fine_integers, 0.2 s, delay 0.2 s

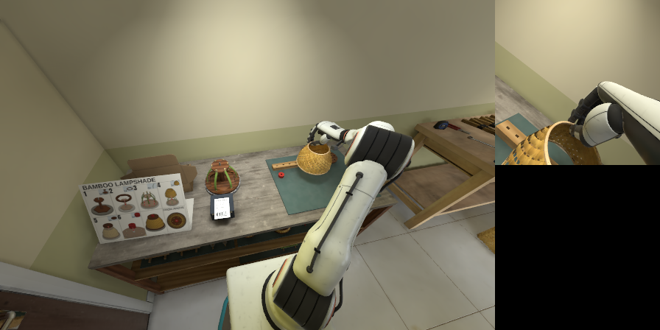R 712 -381 239, 44 14 -89, 87 18 46, 0, tips 21 55 176, 34 72 178, 8 73 177, -14 60 80, -31 59 72. Base. Camera 22 138 823, 69 -14 -71, -19 -98 0
71153,-38105,23858,17661,21918,5762,0,2118,5451,17615,3389,7195,17782,835,7337,17740,-1420,5963,7985,-3092,5943,7237,0,0,0

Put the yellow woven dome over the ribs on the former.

74286,-26731,26347,16106,23522,6234,0,2411,7875,16680,3057,6079,17313,771,6213,17139,-1428,6056,7924,-3007,5908,7295,-6,2,1
